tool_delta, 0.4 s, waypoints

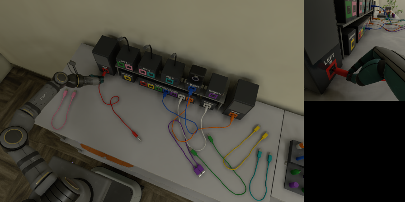R -273 965 589, 27 71 65, 93 -1 -38, 0, tips 11 33 104, 14 45 105, 5 37 54. Base. Camera 1000, -1 91 42, 100 1 0

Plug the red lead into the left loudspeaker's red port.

R510499513500500500500t503508498i501493498m500500501 B500500500
